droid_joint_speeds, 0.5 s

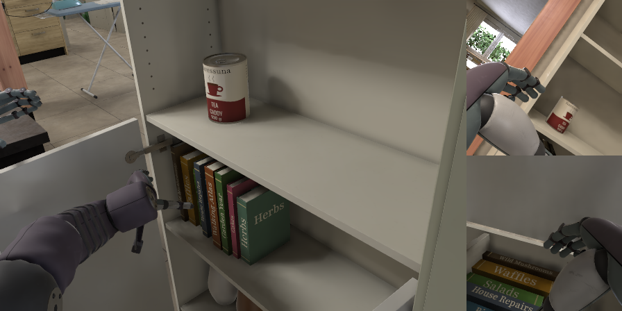R joints 40 -21 51 135 -21 -4 -53, 557 -221 184, 75 -42 -52, 49 87 0, 114, tips 15 -25 137, 21 109 140, 4 109 140, -12 110 136, -28 111 118. L joints 4 -2 6 95 86 62 -32, 501 55 422, -13 -99 -4, -90 14 -42, 114, tips 15 24 137, 21 -109 141, 4 -109 141, -13 -110 136, -28 -111 118. Torso joints 270. Camera -274 -501 753, 87 12 -48, 10 -99 -7

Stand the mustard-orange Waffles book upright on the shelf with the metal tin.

[0.38, 0.00, 0.38, -0.04, 0.21, -0.12, -0.19, 0.15, 0.000, 0.023, 0.004, 0.000, -0.025, 0.000, 0.000, -0.025, 0.000, 0.000, -0.024, 0.001, -0.001, -0.034, 0.006, 0.00, 0.00, 0.00, 0.00, 0.00, 0.00, 0.00, 0.00, 0.000, 0.000, 0.000, 0.000, 0.000, 0.000, 0.000, 0.000, 0.000, 0.000, 0.000, 0.000, 0.000, 0.000, 0.000, -0.001]
